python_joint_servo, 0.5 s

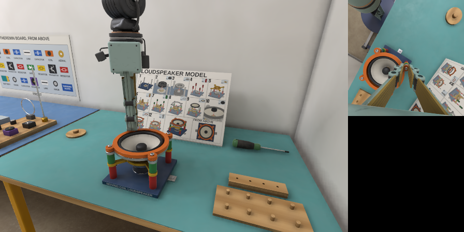R joints 26 25 120 -1 35 -138, 593 -272 137, 0 -1 -100, 92 40 -1, 18. Torso joints 19. Camera 95 -565 375, 89 27 -36, 30 -95 2
arm.servo_j([0.446, 0.444, 2.086, -0.012, 0.614, -2.416])
arm.gripper.move(0.018)
torso.move(0.019)

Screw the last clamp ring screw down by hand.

arm.servo_j([0.448, 0.447, 2.086, -0.006, 0.610, -2.360])
arm.gripper.move(0.007)
